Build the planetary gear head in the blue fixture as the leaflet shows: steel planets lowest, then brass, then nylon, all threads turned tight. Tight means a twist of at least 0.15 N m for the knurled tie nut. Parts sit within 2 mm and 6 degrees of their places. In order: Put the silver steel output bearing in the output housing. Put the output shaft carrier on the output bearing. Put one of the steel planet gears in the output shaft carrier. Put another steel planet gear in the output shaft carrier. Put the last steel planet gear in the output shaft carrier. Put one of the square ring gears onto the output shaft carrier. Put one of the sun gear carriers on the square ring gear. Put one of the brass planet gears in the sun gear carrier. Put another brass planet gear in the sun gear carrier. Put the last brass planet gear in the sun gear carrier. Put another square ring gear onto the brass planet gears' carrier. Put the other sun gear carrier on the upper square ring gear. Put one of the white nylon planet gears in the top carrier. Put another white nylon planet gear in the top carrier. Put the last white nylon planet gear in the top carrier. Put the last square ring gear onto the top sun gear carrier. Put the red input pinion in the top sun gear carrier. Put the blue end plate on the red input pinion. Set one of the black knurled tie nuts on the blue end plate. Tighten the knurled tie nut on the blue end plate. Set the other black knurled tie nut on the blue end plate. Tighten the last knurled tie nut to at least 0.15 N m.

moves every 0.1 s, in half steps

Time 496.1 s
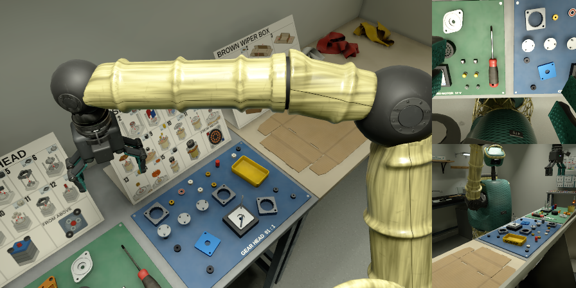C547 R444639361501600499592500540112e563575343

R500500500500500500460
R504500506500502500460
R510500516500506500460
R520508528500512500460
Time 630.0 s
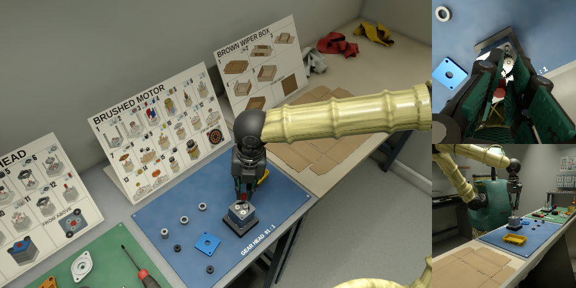C547 R519682381500600500600500494013e630586351

R500514500
R498528500
R498536500
R498538500e490508516
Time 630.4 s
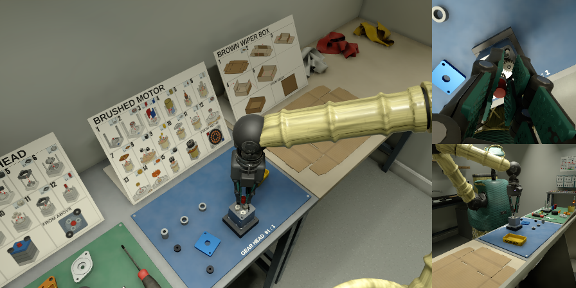C547 R519687381500600500600500494013e629587353

R500530500e494508514
R500522500e496506508
R500516498e496504506
R500514498
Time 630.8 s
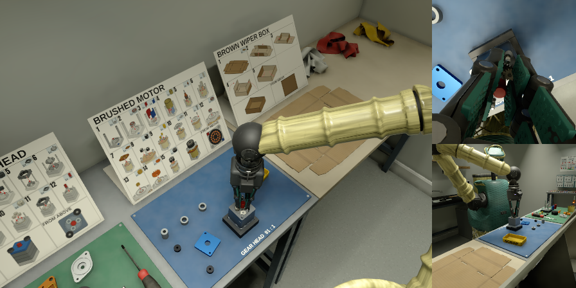C547 R519692381500600500600500494013e628588355

R500512500
R500510500
R500506500
hold
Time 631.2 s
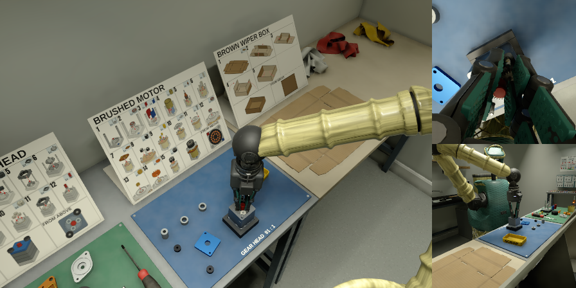C547 R519694381500600500600500494013e627588356

hold
R500500500500502500510
R500496500500500500508
R498476500
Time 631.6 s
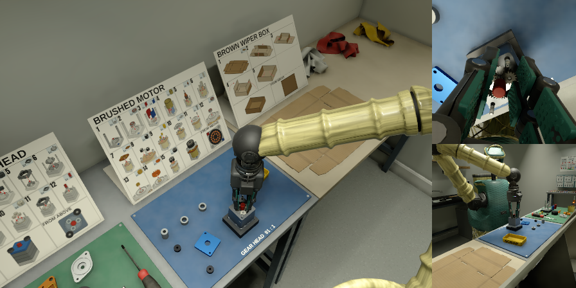C547 R519694381500600500600500494021e627588355

R496456496500502500540e506492486
R480454482500512500540e488480478
R460466464500524500540e460466472
R434480444500536500525e428452467
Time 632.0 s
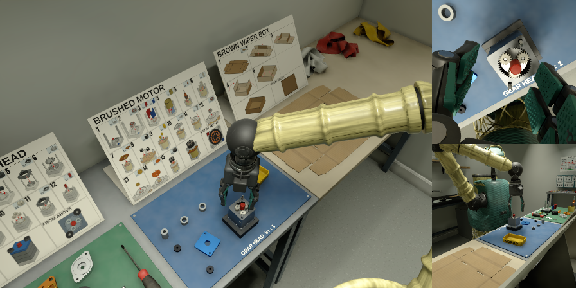C547 R513686376500600500598500481068e624584351

R420494433500544500500e406446461
R422512435500544500500e400452463
R432530442498538500500e406464469
R448550456498530502500e414476483
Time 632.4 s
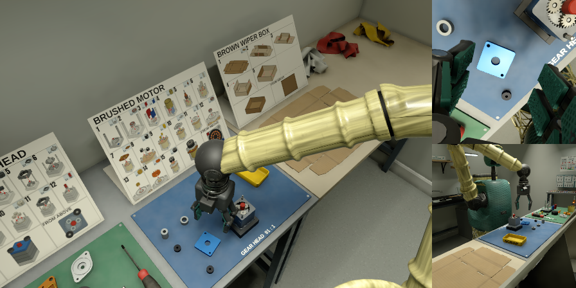C547 R498689363501600500588500453070e604573343

R464568468500522502500e424488497
R482576482500512502500e440500512
R494574494e454510520
R500556500
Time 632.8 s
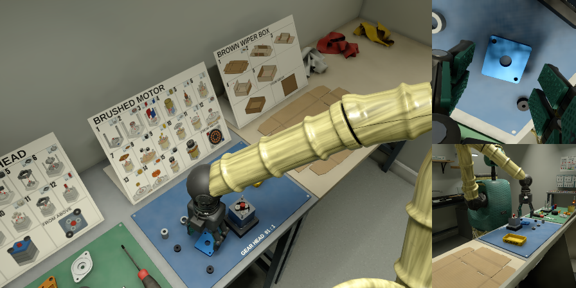C547 R494705359500600500584500446070e590572344

R502538500
R500518500
hold
hold
hold
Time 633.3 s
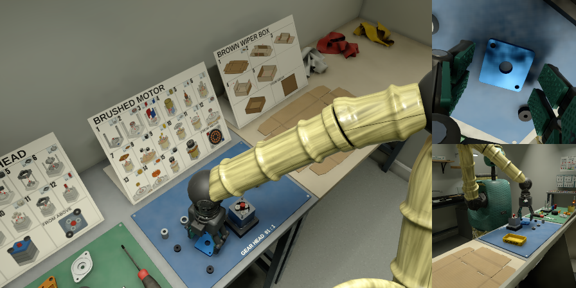C547 R494708360500600500584501446070e586573345

R502514498
R502526498
R502528498
R502522500
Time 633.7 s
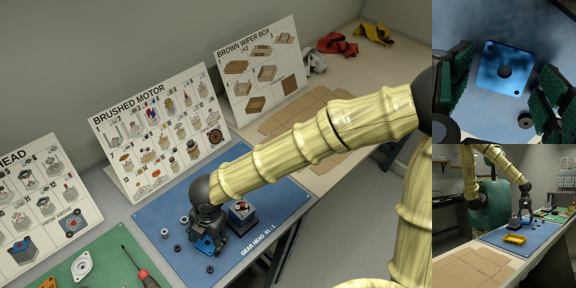C547 R495712359500600500584501446070e584574346

R502514500e494508510
R498510500500498500500e496506510
hold
hold
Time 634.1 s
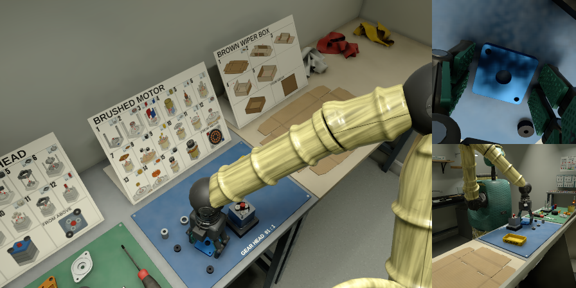C547 R495715359500600500585500447070e582575347

hold
R500500500500500500480
R500500500
hold
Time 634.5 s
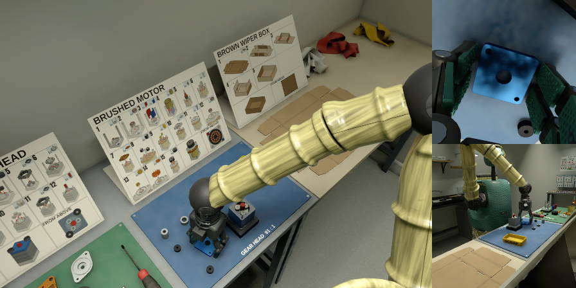C547 R495715359500600500585500447056e582575347

hold
hold
R500500500500500500493
R500500500500500500504
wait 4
R500472500
R500444498e538490484
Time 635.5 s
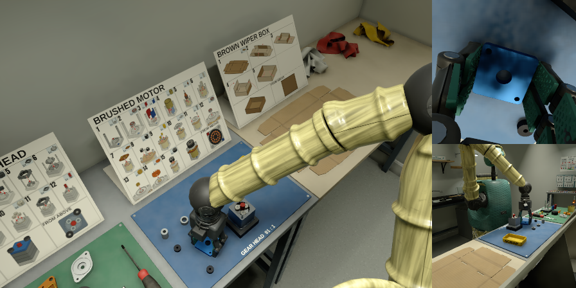C547 R495713359500600500585500447056e584574347

R500420498e552488480
R504412500500502500500e556490476
R518408514500508498500e568490472
R540414528500514498500
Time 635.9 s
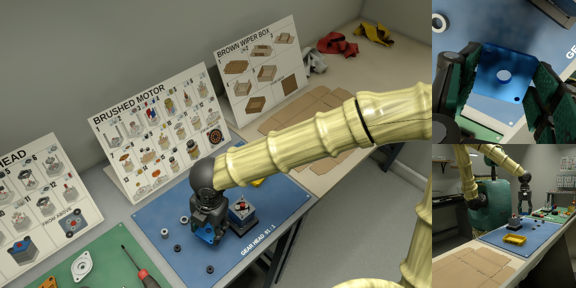C547 R496695360500600501583501445056e597572341

R562428544498520500500e594508491
R574444553498526500500e614536525
R574466555500526500500e612554545
R568478550500524498500e598560547
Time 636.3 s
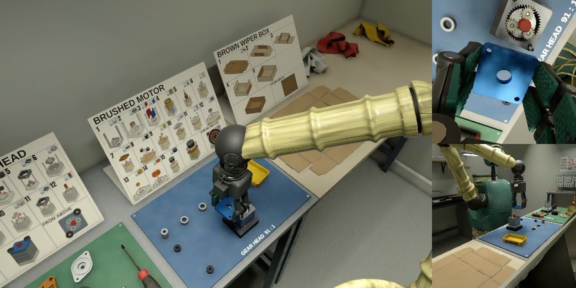C547 R511682371499600500573501432056e619578344

R550488536500518498500e572552541
R534496526500512498500e552544534
R518500516e526526520
Re508510508
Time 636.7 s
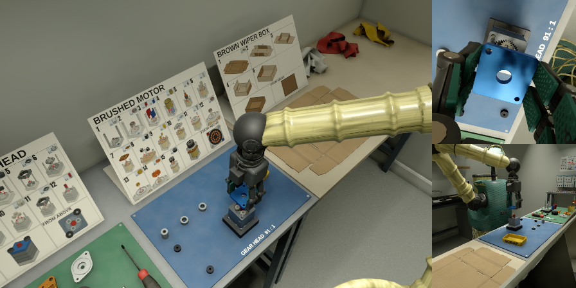C547 R519681377500600500566500425056e631587351

R498500498502502500500
R498500498
hold
R500502500
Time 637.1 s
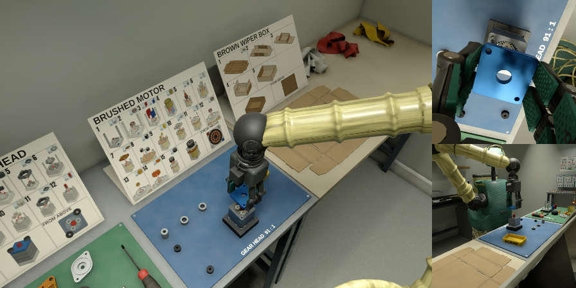C547 R519681377500600500566500425056e631587351

R500514500
R500528502
R500536502e492508518
R500536500
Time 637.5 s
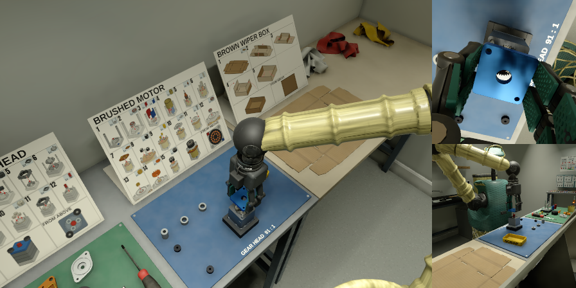C547 R519686377500600500566500425056e630588353

R500528500
R500520500
R498514498
R498514498
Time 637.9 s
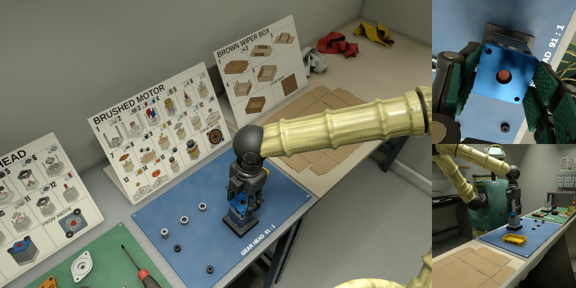C547 R519691377500600500566500425056e629588355

R500518500
R502520500e496508512
R500518502e496508510
R500512502
